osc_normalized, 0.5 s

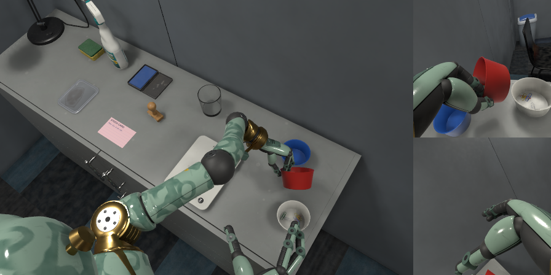R 340 91 492, 21 96 -19, 98 -19 11, 81, tips 13 -10 103, 18 89 104, 3 90 105. L 464 331 123, 4 -48 -88, -99 7 -8, 0, tips 12 -31 104, 17 -42 105, 4 -44 105. Camera 299 -46 1016, -2 52 -86, 98 -16 -12

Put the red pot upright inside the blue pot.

[0.000, 0.000, 0.000, 0.000, 0.000, 0.000, -1.00, 0.000, 0.000, 0.000, 0.000, 0.000, 0.000, 0.000, 0.000, 0.000, 0.094, 0.286, -0.029, 0.533, -0.184, -0.127, 1.00, 0.000, 0.000, 0.000, 0.000, 0.000, 0.000, 0.000, 0.000, 0.000]
